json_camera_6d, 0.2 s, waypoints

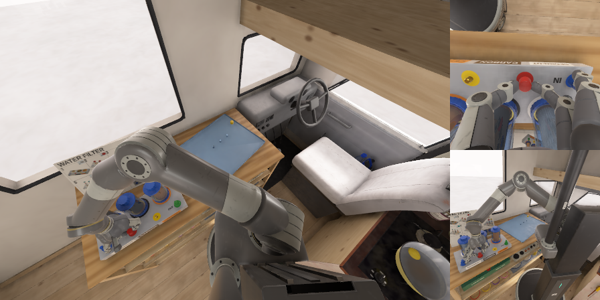R -463 389 723, -2 56 83, -84 44 -32, 21, tips 0 -23 175, 30 99 175, 0 21 177, -30 95 176. Base. Camera 898, 0 -55 -84
{"arm": {"position": [-0.463, 0.389, 0.723], "rotation": [0.545, 0.702, -0.459, -0.838, 0.441, -0.320], "gripper": 0.021, "thumb": [0.000, -0.023, 0.175], "index": [0.030, 0.099, 0.175], "middle": [0.000, 0.021, 0.177], "ring": [-0.030, 0.095, 0.176]}, "base": [0.000, 0.000, 0.000]}

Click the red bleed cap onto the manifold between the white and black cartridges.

{"arm": {"position": [-0.463, 0.393, 0.728], "rotation": [0.545, 0.702, -0.459, -0.838, 0.441, -0.321], "gripper": 0.006, "thumb": [0.000, -0.011, 0.171], "index": [0.030, 0.099, 0.175], "middle": [0.000, 0.002, 0.170], "ring": [-0.030, 0.094, 0.177]}, "base": [0.000, 0.000, 0.000]}
